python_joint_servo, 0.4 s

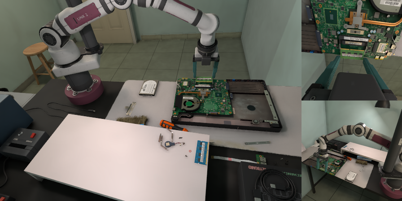R joints -74 66 55 -6 70 69, 106 540 35, -19 8 -98, -37 -93 0, 67. Camera 688 275 513, -72 2 -69, 17 98 -14
arm.servo_j([-1.287, 1.144, 0.951, -0.096, 1.220, 1.207])
arm.gripper.move(0.067)

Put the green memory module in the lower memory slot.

arm.servo_j([-1.271, 1.139, 0.966, -0.093, 1.213, 1.191])
arm.gripper.move(0.057)
